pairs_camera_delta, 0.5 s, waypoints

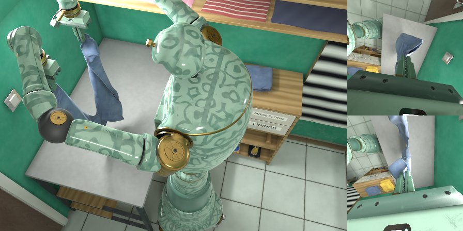R -365 -307 1126, 1 54 84, -97 -20 15, 3. L -429 -104 1005, 3 54 84, -96 -21 17, 3. Base. Camera 1501, -2 -54 -84

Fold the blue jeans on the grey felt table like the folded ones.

R: position x=+11 y=-7 z=+0 rotation rx=-0.3 ry=-10.8 rz=-17.3 grip=-3 | L: position x=+3 y=+13 z=-12 rotation rx=-0.3 ry=-5.8 rz=-9.0 grip=-3 | base forward=+0 left=+0 turn_left=+0.0
